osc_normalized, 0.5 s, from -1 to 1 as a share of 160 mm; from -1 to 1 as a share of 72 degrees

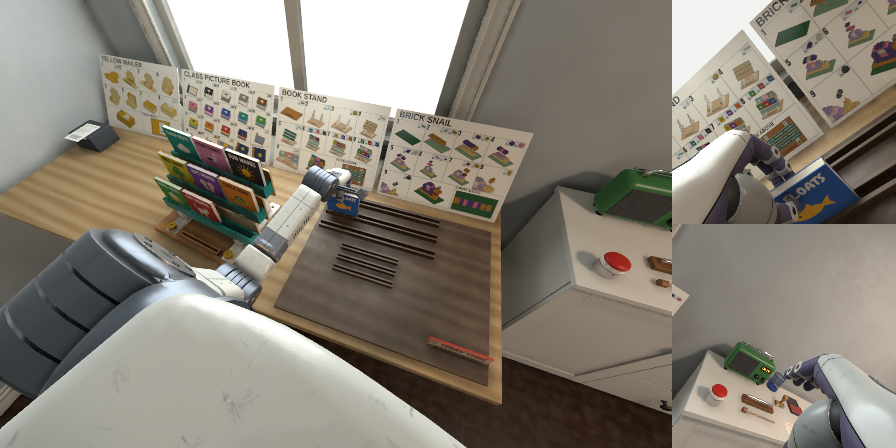R 501 -405 380, 53 0 -85, 85 0 53, 96, tips 15 -12 123, 21 106 124, 4 106 125, -13 107 122, -28 104 102. L 617 392 110, 18 5 -98, -94 -28 -19, 14, tips 15 -32 125, 23 -61 126, 6 -62 125, -10 -40 66, -21 -39 59. Base. Head 37 52. Camera 110 45 753, 49 36 -79, 60 -80 0

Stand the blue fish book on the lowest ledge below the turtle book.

[0.000, 0.000, 0.000, 0.000, 0.000, 0.000, -1.00, 0.000, 0.000, 0.000, 0.000, 0.000, 0.000, 0.000, 0.000, 0.000, 0.000, 0.000, 0.000, 0.000, 0.000, 0.000, -0.003, -0.001, -0.006, 0.000, 0.000, 0.000, 1.00, 0.006, -0.072, -0.021, -0.004, 0.048, -0.014, 0.001, 0.039, -0.015, 0.000, -0.001, -0.013, 0.000, 0.000, 0.000, 0.000, 0.000, 0.000, 0.000, 0.000]
